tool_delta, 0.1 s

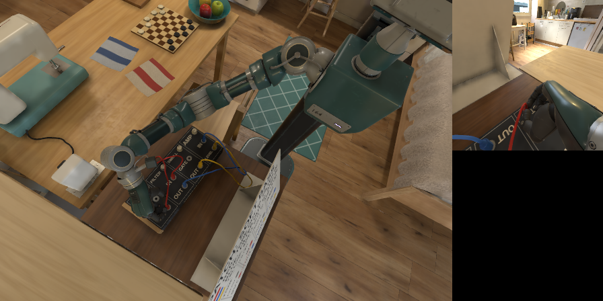R -94 720 86, 58 82 -2, -1 -2 -100, 0, tips 19 36 104, 19 55 106, 6 44 69, -10 41 61, -21 40 55. Base. Camera 796, 13 92 37, 99 -13 0

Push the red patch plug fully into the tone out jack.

R496499506501500501501t499508498i501492497m500500498r500500498l500501499
